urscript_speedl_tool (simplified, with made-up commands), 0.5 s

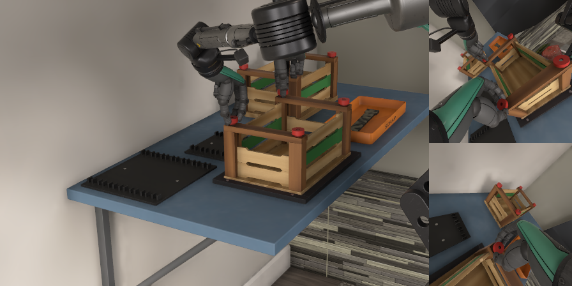R 158 511 1751, 0 100 0, 6 0 100, 19, tips 14 29 123, 24 63 124, 6 64 125, -10 43 56, -22 42 51. L 24 510 1540, -1 100 1, -58 0 -81, 18, tips 16 -31 124, 24 -64 125, 6 -65 124, -10 -43 56, -22 -42 51. Base. Camera 667, -1 35 94, 100 3 0

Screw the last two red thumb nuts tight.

right: speedl(in_tool([0.001, 0.000, -0.001, 0.02, 0.00, 1.33]), a=5)
right: rq_move(244)
right: set_thumb([0.000, 0.000, 0.000])
right: set_index([0.000, 0.000, 0.000])
right: set_middle([0.000, 0.000, 0.000])
right: set_ring([0.000, 0.000, 0.000])
right: set_little([0.000, 0.000, 0.000])
left: speedl(in_tool([0.001, -0.001, -0.002, 0.02, -0.01, 1.33]), a=5)
left: rq_move(247)
left: set_thumb([-0.003, 0.000, 0.000])
left: set_index([0.000, 0.000, 0.000])
left: set_middle([0.000, 0.000, 0.000])
left: set_ring([0.000, 0.000, 0.000])
left: set_little([0.000, 0.000, 0.000])
set_base([0.000, 0.000, 0.000])
